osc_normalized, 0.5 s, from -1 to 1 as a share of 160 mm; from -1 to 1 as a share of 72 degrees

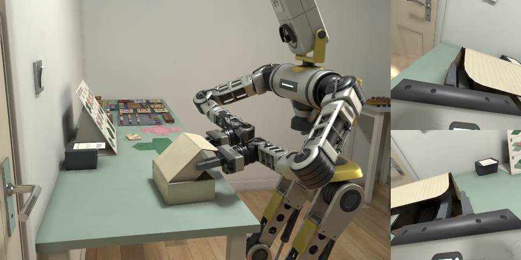R 424 -78 117, 99 1 -16, 1 -100 -2, 22. L 452 122 114, 99 8 -15, 9 -99 6, 2. Base. Camera 761 1150 497, -27 -93 -25, -96 27 3

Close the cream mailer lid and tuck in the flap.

[0.202, -0.379, 0.138, -0.045, 0.222, 0.184, 0.44, 0.000, 0.000, 0.000, 0.000, 0.000, 0.000, 1.00, 0.000, 0.000, 0.000]
